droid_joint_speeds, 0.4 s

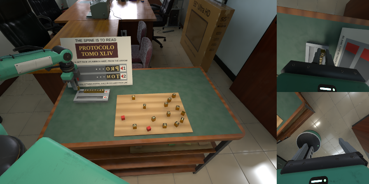R joints 154 79 -131 123 -69 103 -138, 404 -413 325, 0 0 -100, 0 -100 0, 110. L joints 76 83 -88 91 88 -79 -56, 499 613 66, -1 0 -100, 90 43 -1, 17. Torso joints 558. Base. Head 25 45. Camera 127 35 601, 64 30 -71, 42 -91 0

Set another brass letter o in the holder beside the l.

[0.00, 0.00, 0.00, 0.00, 0.00, 0.00, 0.00, 0.00, -0.02, -0.01, 0.00, 0.02, -0.02, 0.03, 0.04, 0.90, 0.000, 0.000, 0.000, 0.000, 0.00, 0.00]
